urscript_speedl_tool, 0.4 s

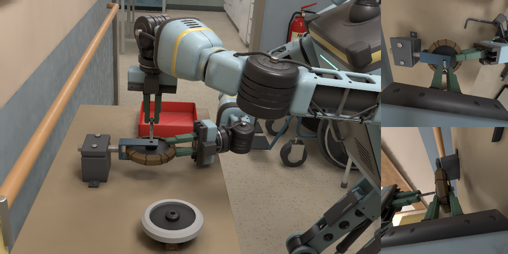R -25 509 949, -92 -1 -39, -1 100 1, 24. L -68 420 929, -1 100 -1, 100 1 -2, 12. Base. Camera 580, 2 43 90, 100 -6 0

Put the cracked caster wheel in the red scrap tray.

speedl(in_tool([-0.004, 0.000, -0.039, 0.01, 0.00, -0.01]), a=5) # right
rq_move(254) # right
speedl(in_tool([0.000, 0.000, 0.000, 0.00, 0.00, 0.00]), a=5) # left
rq_move(255) # left
set_base([0.000, 0.000, 0.000])
